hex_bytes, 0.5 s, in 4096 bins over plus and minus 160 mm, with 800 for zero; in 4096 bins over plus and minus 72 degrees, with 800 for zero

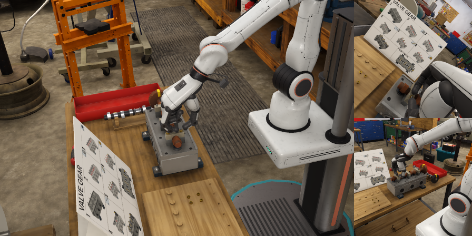R -30 806 1113, 0 100 0, -94 0 -34, 1, tips 24 50 155, 25 84 157, 9 61 104, -14 57 93, -30 56 85. Base. Camera 958, -3 56 83, 100 5 0

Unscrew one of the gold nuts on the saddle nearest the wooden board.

8047EE7FB80C80DAA2FCD800800800800800800800800800800800800800800800800800800
